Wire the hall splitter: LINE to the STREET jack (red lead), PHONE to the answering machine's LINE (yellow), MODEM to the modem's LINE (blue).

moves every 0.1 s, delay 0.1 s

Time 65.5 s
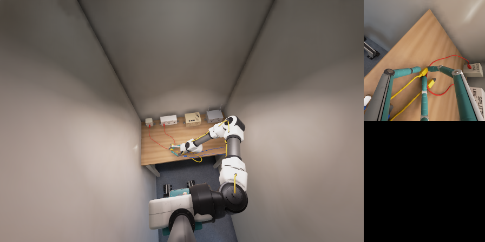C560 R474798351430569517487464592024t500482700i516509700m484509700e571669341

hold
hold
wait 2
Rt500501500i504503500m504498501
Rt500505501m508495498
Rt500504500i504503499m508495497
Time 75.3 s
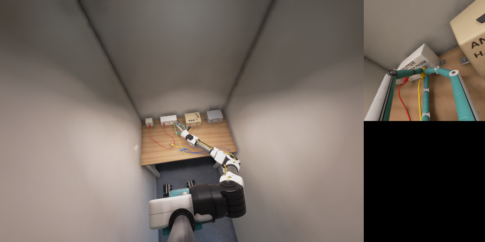C560 R480792414441525577535594496008t500490698i507503697m494511699e577726302

R495498491505507479500t500492501i507504502m490498500
R496498491505507476500t500498500m494499500
R496499491505508475500i501500500m499500500
R496499491505508475500t500501500m502500500
R495499491505508475500e482494516
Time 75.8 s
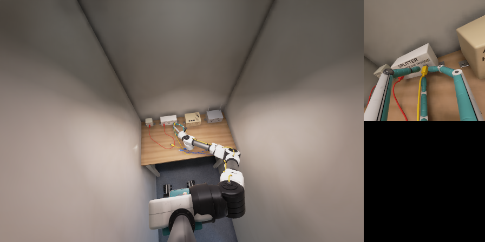C560 R479792411456533583557582498025t500481699i516509699m482509699e577718311

R495498492505508475500i499500500m501500500e478496514
R495499492506508475500e474499512
R495498493506508475500
R495499492506508477500
R496498494504506483500
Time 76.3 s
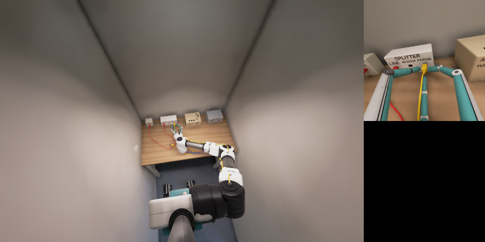C560 R479793409477538590581559496023t500481699i515509699m484509699e568717316

hold
hold
hold
R499499499
hold
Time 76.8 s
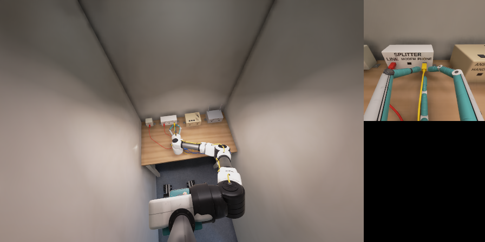C560 R479792408487537592588546493023t500481699i515509699m484509699e563719317

Rt500502500i498499500m502499500
Rt500504500i496497500m504498500
R499499499t500504500
Rt500504500i496497500m503498500
Rt500504500i497498500m503498500
R499499499t500501500m501499500
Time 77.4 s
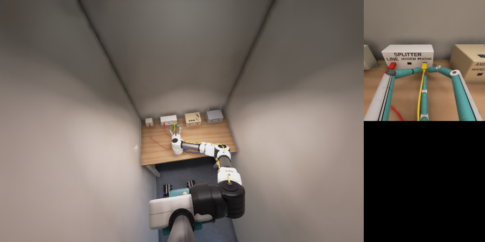C560 R479793408487537592588546493014t500486699i511506699m488507699e563719317

Rt500505498i493496497m507496497
Rt500501500i499500500m501500500
Rt500505498i493496497m506497498
R499499499t500505498i494497498m505497498
Rt500504499i495497499m504497499
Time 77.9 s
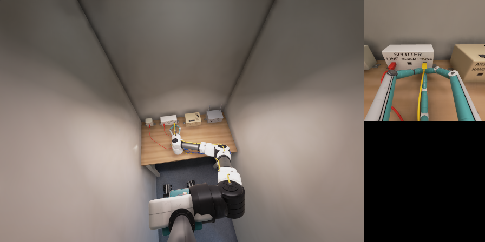C560 R479793408487537592588547493005t500490699i506504698m493505698e563719317

R499499500t500504499i495497498m504497498
R500498502m505497498
R500498505t500505499i494497498
R501498507
R501498511
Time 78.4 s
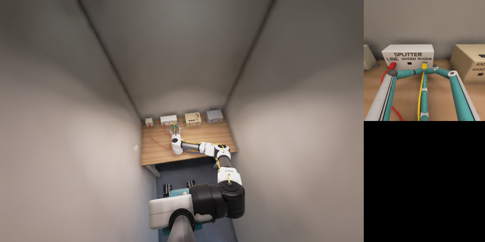C560 R479793408487538592588547493002t500491698i505503698m494504698e563719317

R502498514
R503497519
R504497522t500505499i493495498m507495498
R505497523t500506498i492494497m508494497
R505498522t500506498i490493496m510493496
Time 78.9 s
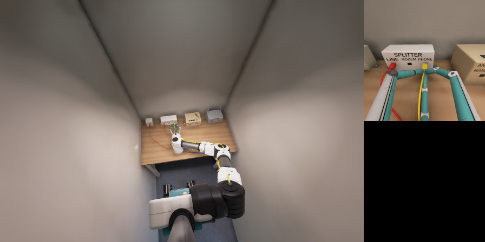C559 R479793411486538591588547494002t500493698i505504698m494506698e563718320

Rt500507498i489492496m511492496
R502498516t500508498i488491496m512491495
R501498510t500509498i486490495m513490495
R500499503m513490494e498499502
R500499498
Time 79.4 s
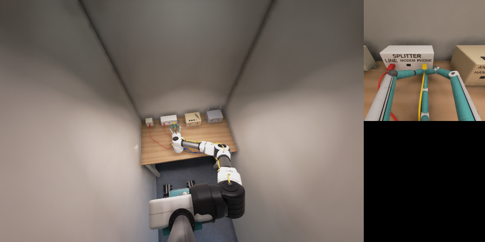C559 R479793413486538591588547494002t500493697i505505697m494506698e563718320

R499499495
R498499494
Ri487492495m511491495
Rt500504499i494496498m504496499
hold
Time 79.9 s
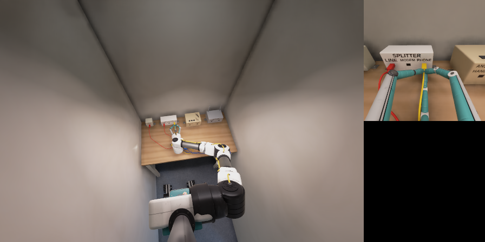C560 R479792409487537592588547493001t500492698i505504698m495504697e563718318

hold
hold
R499499496t500504499i495497498m503497499
R499499494t500498500i501500499m498500500
R501499490t500493501i508504501m492503501
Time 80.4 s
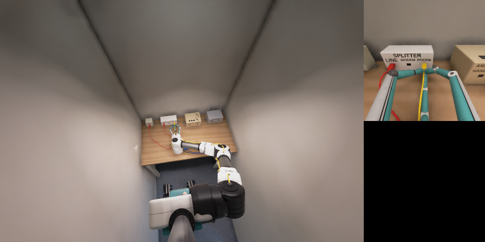C560 R479792409488537592588547493002t500491699i506503699m495505698e562718317

R502499484t500491501i510506501m490505502
R508497478i509505501m491504501
R513494474i504502500e521499493
R515481473m497501500e527494496
R513469475501500501500m499501500e531489499
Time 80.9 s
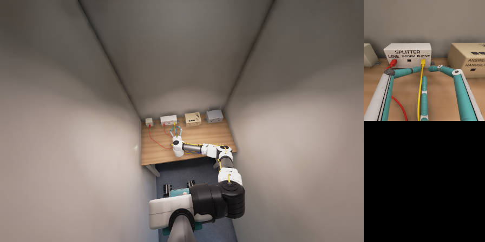C560 R482792402487538592588546493023t500482700i516509699m484509699e567719315

R509468482501496506500
R505476488502491513500m501500500
R501484492503487517500
R497488493503484519500
R492489492504482518500
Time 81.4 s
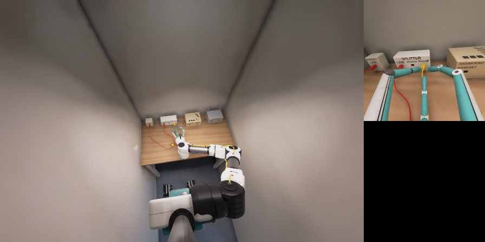C560 R484782396475533591582558502023t500482700i516509699m484509699e580715314

R488489491505480517500
R484488489506478515500
R481488487507477512500e516499488
R479488486508476509500e512500491
R476489485509475506500e507501493
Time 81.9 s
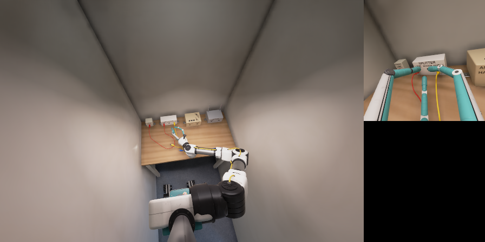C560 R476777393445519581564572527023t500482700i516509699m485509699e589714309

R475489484510475503500e504501496
R475490483511476499500
R475490482512476496500
R476491482512477494500
R478491483513478491500
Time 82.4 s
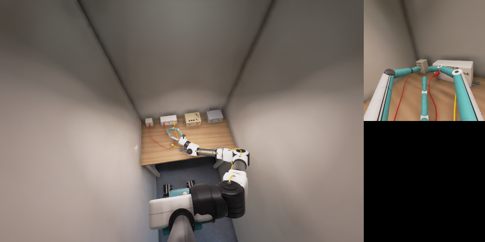C560 R465772385421508561549567555023t500482700i516509699m485509699e590714308

R480492483513479489500
R483493485513481487500
R486494485513482486500
R490495486513483485500
R493497485513484483500
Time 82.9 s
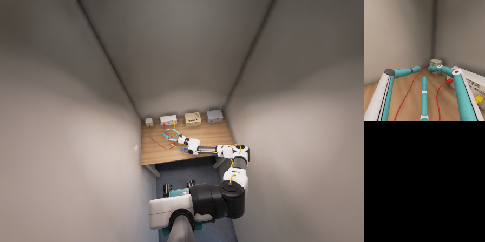C560 R458770379410512541541551576023t500482700i516509699m485509699e590709313

R497498486513485482500
R499499486512486481500
R502500487512488480500
R505501487512489478500
R510503487511491477500
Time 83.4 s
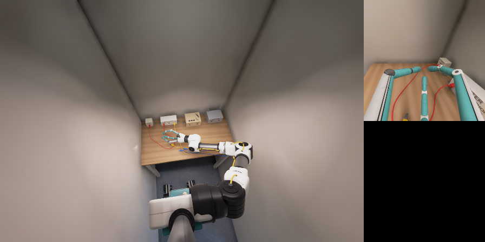C560 R457771372408531525533525591023t500482700i516509699m485509699e593703315

R514504488511493476500
R518505490511496476500
R520507492510498475500
R523509493509501475500
R524509494508504475500
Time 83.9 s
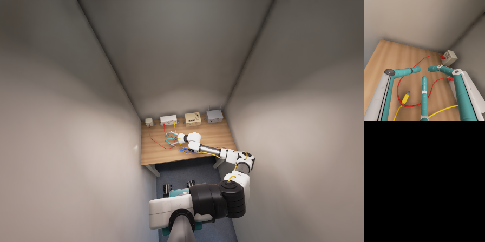C560 R464776368420556524530502596023t500482700i516509699m485509699e596714302

R524510494506507475500e499510488
R523510495505510476500e495511490
R521510495504514478500e490514491
R518510496503517479500
R515508496502519482500
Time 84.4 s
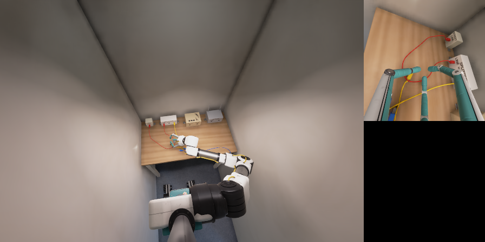C560 R474781367442574534536485592023t500482700i516509699m485509699e594718298

R511506497500521484500
R507505497499523486500
R503503498499523488500
R501502498499518492500
hold
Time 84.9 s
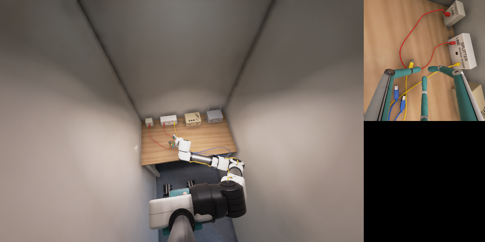C560 R481785367473584547558475578023t500482700i516509699m485509699e584727296

R500500499
hold
hold
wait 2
R494508509495501497500
R490517518490501495500
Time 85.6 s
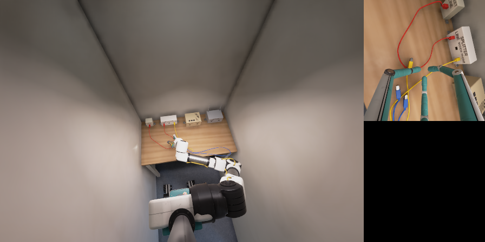C560 R481785367478585548562474574023t500482700i516509699m485509699e580729295

R486525525486502493500e464494531
R486528524484503493500
R490525516488502495500
R495521507
R498515501
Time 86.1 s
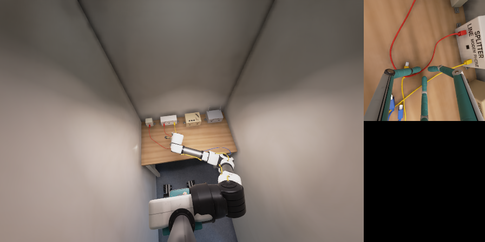C560 R478795374486593534562481576023t500482700i516509699m485509699e567728304

R500510499499500499500
hold
hold
Rt500499500
hold
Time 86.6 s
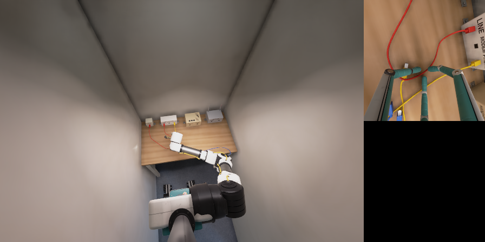C560 R478799375487594532562483576023t500483699i516509699m485509699e565728305

hold
Rt500503501i505503500m504497500
hold
hold
Rm501499501
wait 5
R500499500
R500496500
R500492500m501500500
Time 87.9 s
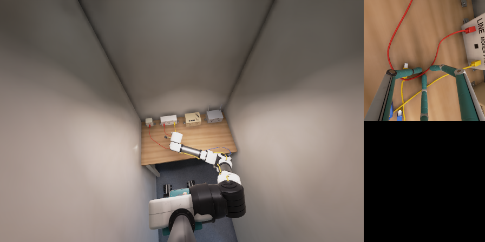C560 R478799375487594532562483576021t500486700i521512699m489506700e565728305

R499487499t500501501
R499481499
R499479498
R499483499
R499489499
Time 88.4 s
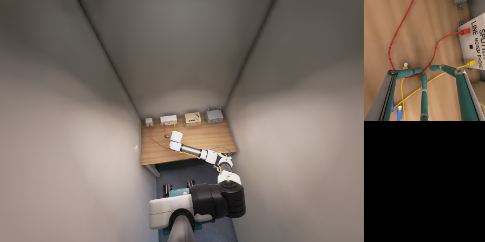C560 R478794375487594532562482576020t500487701i521512699m489506700e566728306

hold
hold
hold
hold
R499507497t500502498i495498500e503499500
R500514496i491495500
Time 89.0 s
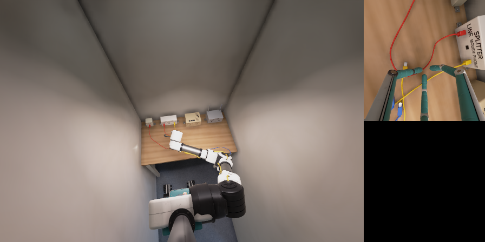C560 R478792375488594532562482576020t500487701i521512699m489506700e566727306

R501518496t500501499i490494500
R501516497t500503499i499499499m505497498
R500512498t500507497i496498497m510494495
R499508499t500500501i499500500m501499499
R499505499t500497501i497499501m496502501
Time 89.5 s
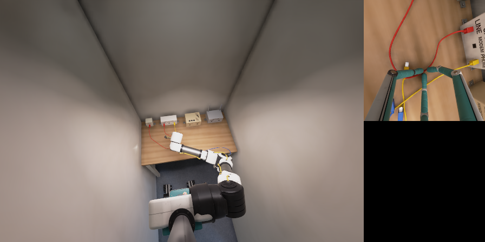C560 R478798374487594532562482576007t500492698i513507698m494503698e566728305

R499503499m495503502
Ri499499501
hold
hold
Rt500506499i504502499m508495497
hold
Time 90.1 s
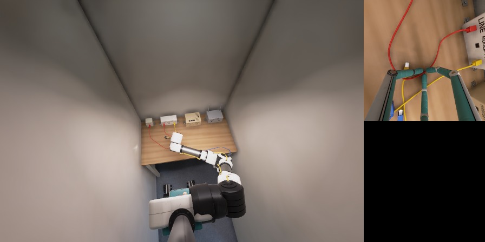C560 R478799374488594532562482576009t500489699i510506700m491506699e566728305

Ri504503500
Rt500506499i506504501m506496498
hold
Ri504502500
hold
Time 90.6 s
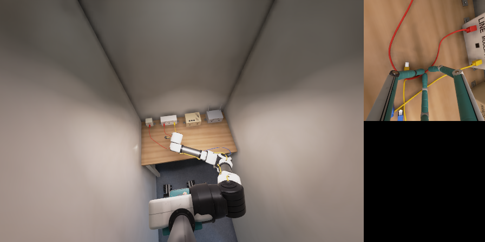C560 R478799374488594532562482576009t500495699i517510700m494505698e566728305

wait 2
R499497499
R499495499
R499490499
R499486499
R500482499
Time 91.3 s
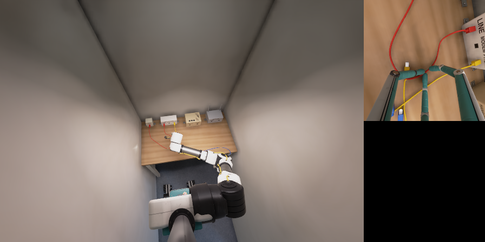C560 R478799374487594532562482576010t500495699i519511699m494505699e566728305

R500479499
R499483499
hold
R499495499
hold
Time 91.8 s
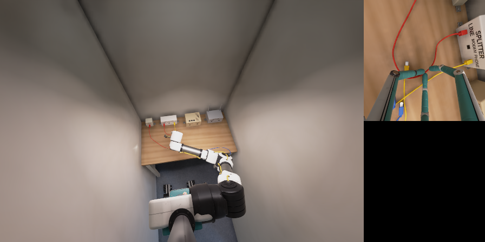C560 R478792374487594532562482576010t500495699i519511699m494505699e566727306

hold
hold
R489494505503497501500
R478491510505495503500e493496508
R467492512507493504500
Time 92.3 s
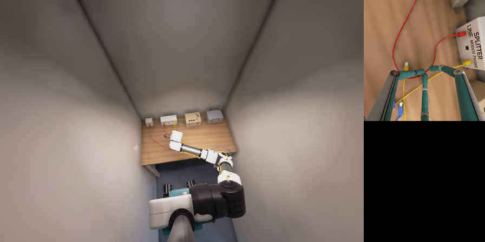C560 R478792374487594532562482577010t500495699i519511699m494505699e566727306

R461497510507492504500
R459505507507492504500
R460512505507492503500
R464520502507492503500
R469525499507493503500e485507495
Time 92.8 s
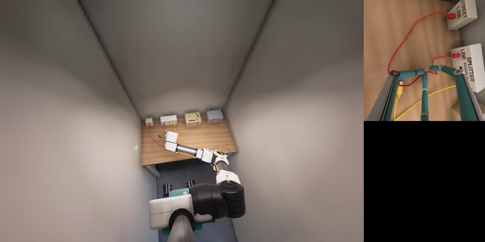C560 R462792379478589539554477581010t500495699i519511699m494506699e559727308

R479520498505495503500
R488512498
R495504499
hold
hold
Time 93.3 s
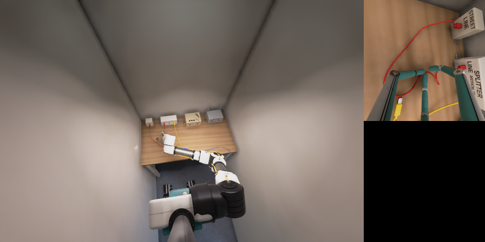C560 R455798379474587542550475583010t500495699i519511699m494505699e555729307

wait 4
Rt500490501i494496500m493502501
Rt500484501i497498500m488504501
Rt500483500m487505501
Rt500494500m494503500
Rt500502500m500501500
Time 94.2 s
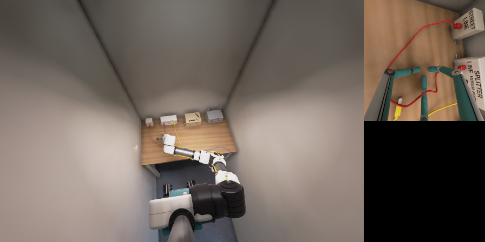C560 R455798379473587542550475583025t500480700i515509699m484509700e555729307

Rm502499500
R499498499m502499500
R499496499
R499493499499500500500
R500489499494504500500
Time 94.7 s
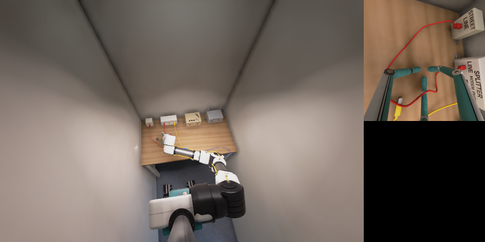C560 R455798379474587542550475583024t500482700i516509699m484509699e555729307

R501486499488508500500
R503483499482510501500
R507481498479510502500
R515477495477506504500
R524474492478501506500
